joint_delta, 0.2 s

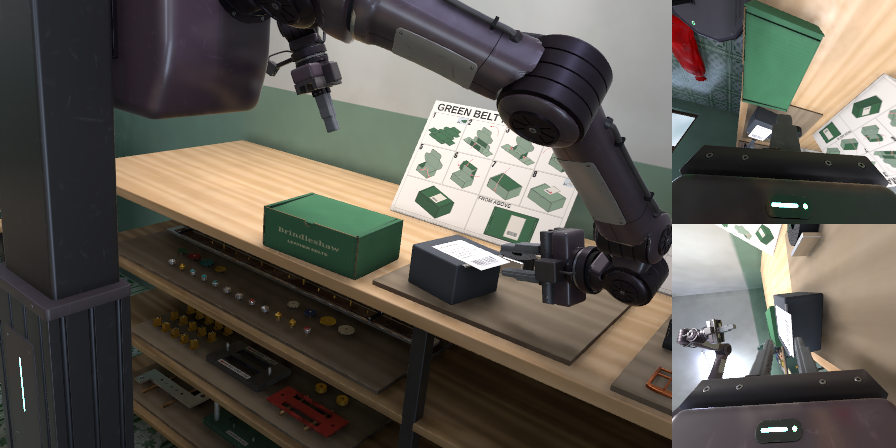R joints 47 64 -88 57 -24 78 -63, 468 -357 906, 20 95 -26, -6 -25 -97, 30. L joints 66 40 -60 106 -84 -8 75, 481 58 1051, 11 -40 -91, 96 27 0, 0. Torso joints 813. Base. Camera -464 -748 1282, 73 60 -33, 65 -75 8

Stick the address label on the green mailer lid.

R480485522511507469505500 L500500500500500500500501 B500500500
